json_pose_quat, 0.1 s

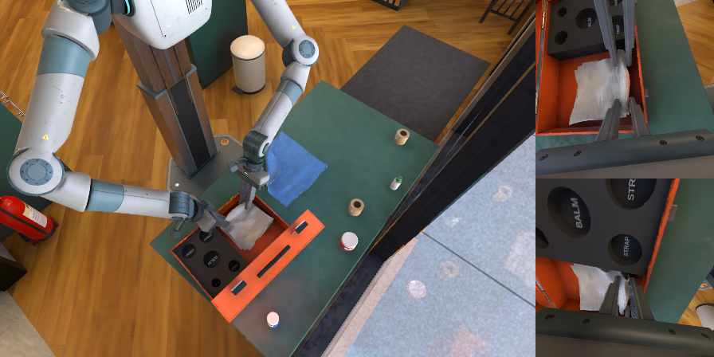R 512 -313 33, 18 39 -90, -98 16 -13, 20. L 523 -212 32, 10 -42 -90, -99 4 -13, 20. Base. Camera 920 -534 1103, -33 37 -87, 76 65 -1
{"right": {"position": [0.512, -0.313, 0.033], "rotation": [0.202, -0.643, 0.733, 0.087], "gripper": 0.020}, "left": {"position": [0.523, -0.212, 0.032], "rotation": [0.107, 0.665, -0.713, 0.192], "gripper": 0.020}, "base": [0.000, 0.000, 0.000]}

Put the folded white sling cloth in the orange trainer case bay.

{"right": {"position": [0.512, -0.313, 0.034]}, "left": {"position": [0.522, -0.211, 0.034], "rotation": [0.106, 0.665, -0.713, 0.192]}}
